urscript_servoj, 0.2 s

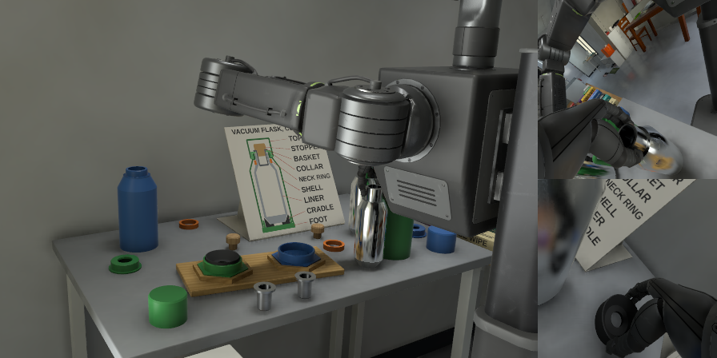R joints 88 69 -122 96 55 -25 45, 526 -376 26, 0 0 -100, 99 13 0, 64, tips 12 3 105, 20 79 105, 5 79 106, -8 34 54, -18 33 49. L joints 96 12 -102 107 114 -46 -36, 325 -120 175, 0 0 -100, 50 87 0, 33, tips 12 -17 105, 21 -62 106, 5 -63 106, -8 -34 56, -18 -33 50. Torso joints 685. Base. Camera -421 786 501, 75 -61 -26, -62 -78 3
servoj([1.5419, 1.2051, -2.1290, 1.6693, 0.9577, -0.4308, 0.7872]) # right
rq_move(53) # right
set_thumb([0.012, 0.003, 0.105]) # right
set_index([0.020, 0.079, 0.105]) # right
set_middle([0.005, 0.079, 0.106]) # right
set_ring([-0.008, 0.034, 0.054]) # right
set_little([-0.018, 0.033, 0.049]) # right
servoj([1.6748, 0.2102, -1.7777, 1.8748, 1.9814, -0.7982, -0.6226]) # left
rq_move(151) # left
set_thumb([0.012, -0.017, 0.105]) # left
set_index([0.021, -0.062, 0.106]) # left
set_middle([0.005, -0.063, 0.106]) # left
set_ring([-0.008, -0.034, 0.056]) # left
set_little([-0.018, -0.033, 0.050]) # left
set_torso([0.685])
set_base([0.000, 0.000, 0.0000])

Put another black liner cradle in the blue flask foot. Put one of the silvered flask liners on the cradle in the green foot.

servoj([1.6019, 1.2360, -2.1270, 1.7117, 1.0205, -0.4816, 0.7260]) # right
rq_move(101) # right
set_thumb([0.014, 0.032, 0.101]) # right
set_index([0.019, 0.063, 0.106]) # right
set_middle([0.005, 0.066, 0.105]) # right
set_ring([-0.008, 0.034, 0.052]) # right
set_little([-0.017, 0.034, 0.047]) # right
servoj([1.6750, 0.2109, -1.7785, 1.8767, 1.9801, -0.7970, -0.6215]) # left
rq_move(197) # left
set_thumb([0.013, -0.022, 0.104]) # left
set_index([0.020, -0.059, 0.105]) # left
set_middle([0.005, -0.062, 0.105]) # left
